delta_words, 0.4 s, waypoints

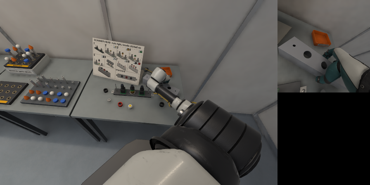R 166 664 578, 0 100 0, 58 0 81, 71, tips 15 3 124, 24 90 126, 6 90 126, -10 42 57, -22 41 52. Base. Head -41 53. Camera 1539, 0 80 60, 100 0 0

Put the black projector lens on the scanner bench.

R left 1 up 4 close 3t500502500i500499500m500499500r500497506l501499507 B500500500
